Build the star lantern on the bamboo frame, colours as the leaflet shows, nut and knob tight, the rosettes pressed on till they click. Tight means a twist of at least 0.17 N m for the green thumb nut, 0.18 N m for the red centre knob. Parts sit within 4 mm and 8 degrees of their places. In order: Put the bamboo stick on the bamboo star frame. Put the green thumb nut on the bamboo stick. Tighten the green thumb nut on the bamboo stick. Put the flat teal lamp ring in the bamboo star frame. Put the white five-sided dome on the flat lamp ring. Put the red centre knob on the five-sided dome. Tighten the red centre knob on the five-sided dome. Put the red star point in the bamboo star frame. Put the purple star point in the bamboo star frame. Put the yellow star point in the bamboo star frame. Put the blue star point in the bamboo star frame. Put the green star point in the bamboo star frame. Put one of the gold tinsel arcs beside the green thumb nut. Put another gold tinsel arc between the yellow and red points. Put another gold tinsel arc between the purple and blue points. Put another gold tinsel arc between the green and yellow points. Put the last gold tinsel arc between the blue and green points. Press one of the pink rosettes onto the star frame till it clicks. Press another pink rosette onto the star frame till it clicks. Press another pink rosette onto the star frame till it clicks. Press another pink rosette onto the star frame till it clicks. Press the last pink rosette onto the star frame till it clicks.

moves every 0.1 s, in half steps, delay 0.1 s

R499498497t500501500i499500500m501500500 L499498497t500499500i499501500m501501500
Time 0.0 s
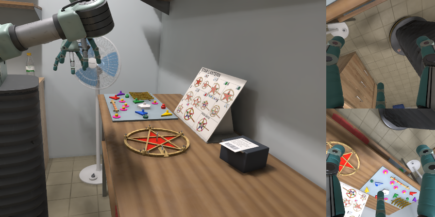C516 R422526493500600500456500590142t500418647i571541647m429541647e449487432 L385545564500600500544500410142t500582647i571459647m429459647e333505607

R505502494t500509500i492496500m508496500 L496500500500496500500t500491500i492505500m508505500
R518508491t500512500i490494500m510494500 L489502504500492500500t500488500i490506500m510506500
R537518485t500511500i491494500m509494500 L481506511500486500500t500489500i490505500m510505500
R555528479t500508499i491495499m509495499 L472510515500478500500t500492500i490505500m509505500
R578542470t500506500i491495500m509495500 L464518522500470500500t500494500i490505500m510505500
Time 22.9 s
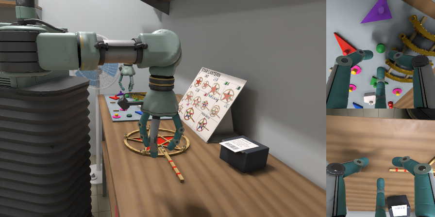C516 R500565392499600500519500598053t500465647i530517647m470517647e433508368 L446583647500600500534500594036t500526646i523487647m477487647e378511629

hold
hold
hold
hold
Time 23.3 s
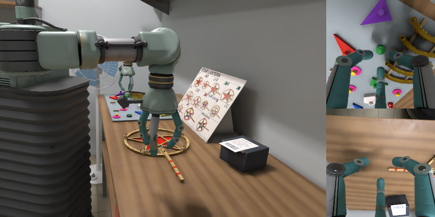C516 R499564394500600500519500598053t500465647i530517647m470517647e434508368 L445584649500600500534500594036t500526646i523487647m477487647e379512629

L499494493
hold
hold
L497500501i498500500m501501500
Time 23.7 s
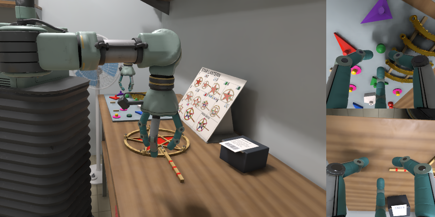C516 R500565393500600500519500598053t500465647i530517647m470517647e434508368 L446584648500600500534500594036t500526646i523487647m477487647e379511629

L496508503t500498500i496502499m504502499
L496520504t500494498i491505496m509505496
L496536504t500498500i497502499m503501499
L496546503i502499501m498499501
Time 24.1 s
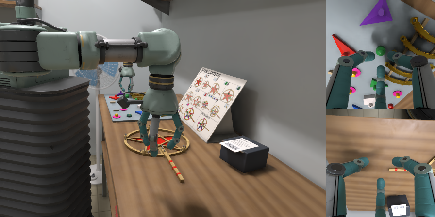C516 R500564393500600500519500598053t500465647i530517647m470517647e434508368 L445586649500600500534500594025t500523645i517490645m483490645e379512629

L497550501
L496544500m497498501
L496526498
L496510498
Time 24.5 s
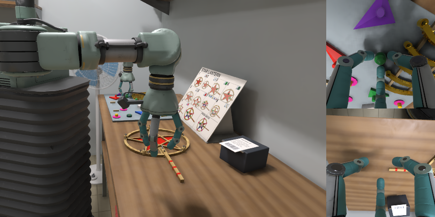C516 R500564393500600500519500598053t500465647i530517647m470517647e434508368 L445595650500600500534500594031t500524646i520488647m479488646e381514629

hold
Li501499500
hold
Lt500496500i497502500m503502500
R500500500500496500500 Li496502500m504502500
R501500503500490500500 Lt500496500
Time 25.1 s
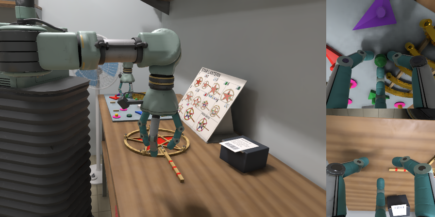C516 R500564393500600500519500598053t500465647i530517647m470517647e434508368 L445596650500600500534500594031t500523646i520488646m479488646e381514629

R504504506500482500500 L498496499t500496500i496502500m504503500
R504506509500474500500 L498492499t500497499i496502498m504502498
R508508511500466500500 L499482497t500493497i490506495m510506495
R510510512500458500500 L499470493t500488494i485509491m515509491
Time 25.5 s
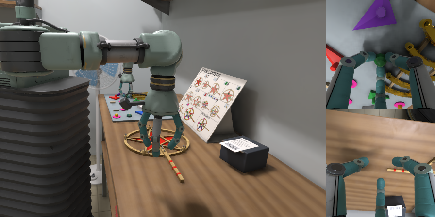C516 R500565394500600500511500599053t500465647i530517647m470517647e435508369 L445595650500600500534500594022t500519646i516490646m483490647e381514629

R511512514501454498500 L505454478500498500500m515509492
R512514517501452498500 L512442454500496500500e494492499
R512514517501452498500 L524444420500494500500i486508493m514508493e504494500
R512512515500452500500 L534454392500492500500e517504502
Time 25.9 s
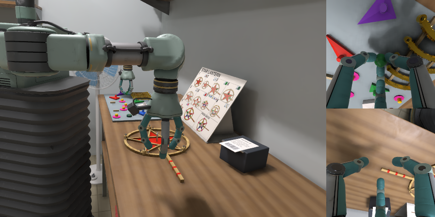C516 R503567397500600500485500599053t500465647i530517647m470517647e437508371 L446589647500600500533500594019t500517646i515492645m485491645e379512629

R512512515500454500500 L540472372500490500500
R512512515500454500500 L541484364500490500500
R512512515500454500500 L542492362500488500500
R510512516500452500500 L542496362498488499500
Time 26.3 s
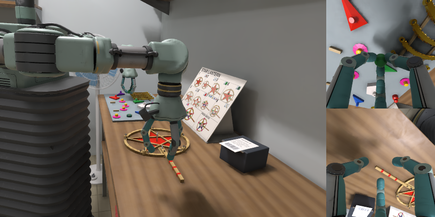C516 R505570400500600500458500591053t500465647i530517647m470517647e439509374 L452584627500600501528499596019t500517646i515492645m485491645e382513629

R512512517500452500500 L542496362497488501500
R510512516501452498500 L540498363497490501500
R512512515501454498500 L540496363500490500500
R512514515501454498500 L540498363500490500500
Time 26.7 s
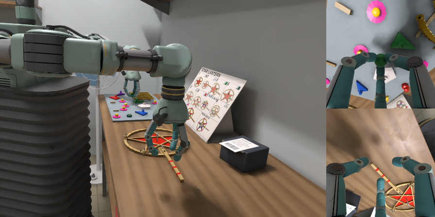C516 R508572402499600500435500576053t500465647i530517647m470517647e442509377 L460583604500600500522500598019t500517646i515492645m485491645e394514629

R512514515500454500500 L541496361498488499500
R512514517500452500500 L542498362498488499500
R512512517500452500500 L542496362498488499500
R510514516500452500500 L542498362500490500500
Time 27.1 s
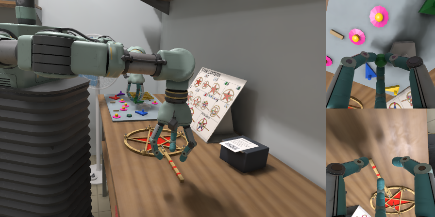C516 R510575405500600500416500555053t500465647i530517647m470517647e444510381 L467583581500600500515500599019t500517646i515492645m485491645e413516626

R510516516500454500500 L542496362500490500500e639506438
R510518516500454500500 L541496361500490500500e639502424
R512520515501454498500 L542496362498488499500
R510522516501452498500 L540496363498488499500
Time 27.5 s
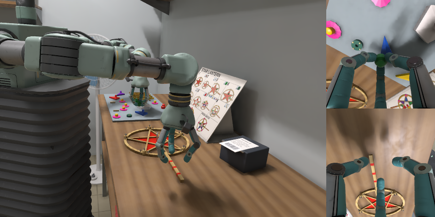C516 R513578408499600500405499530053t500465647i530517647m470517647e446511384 L474583558500600500509500600019t500517646i515492645m485491645e436518617

R511524514501452498500 L540496363498488499500
R512528517500452500500 L540496363500490500500
R512538517500454500500 L541498361500490500500i487509493m513508493
R510546516500454500500 L542498362500490500500
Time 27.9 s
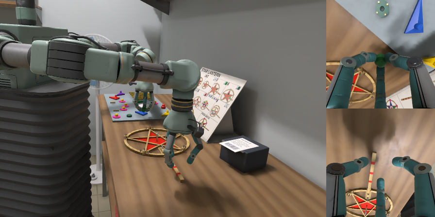C516 R515583411500600500400500502053t500465647i530517647m470517647e449514388 L482583535500600500503500600019t500517646i515492645m485491645e456519600

R509554513501460498500 L542498362498488499500
R505556512499466497500 L541496364498488499500
R503554508498478499500 L540496363498488499500
R500544504498486499500 L540496363501490498500
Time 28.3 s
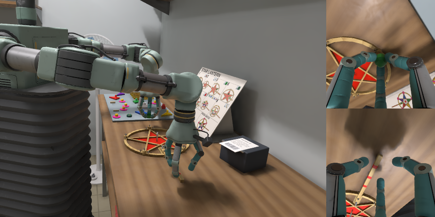C516 R517592414500600500403500477053t500465647i530517647m470517647e451519392 L489584512499600500496500600019t500517646i515492645m485491645e471521579

R499528502500494500500 L541496364501490498500
R497512501 L541498364499490497500
L541500364498490499500
L540504368498490499500
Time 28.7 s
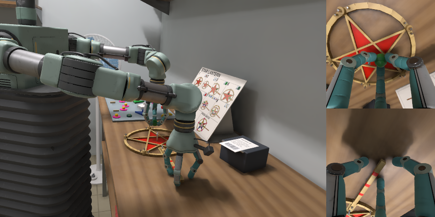C516 R518598414500600500404500471053t500465647i530517647m470517647e451523394 L496583488499600501490499599019t500517646i515492645m485491645e479522556

L534514383498490499500
L528524404499492497500
L518532437
L510532467
